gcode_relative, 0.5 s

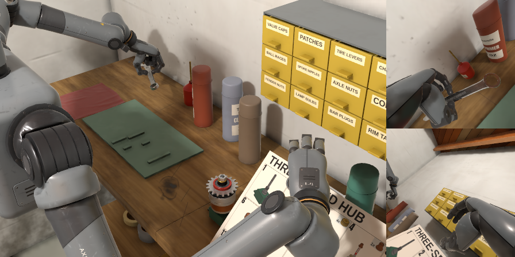R 471 -408 1181, 62 55 -56, 40 39 83, 45, tips 16 16 124, 26 77 125, 6 78 124, -15 78 121. L 643 425 1014, 1 4 -100, -98 19 0, 3, tips 17 -31 108, 25 -57 109, 6 -44 64, -14 -42 56. Base. Camera -139 -918 1780, 48 68 -54, 80 -60 -5

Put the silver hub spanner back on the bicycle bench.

T1 G91 G1 X0.0 Y0.0 Z0.0 A0.0 B0.0 C0.0 S44.7
T2 G91 G1 X30.1 Y61.4 Z-45.2 A-1.7 B0.3 C17.0 S0.0
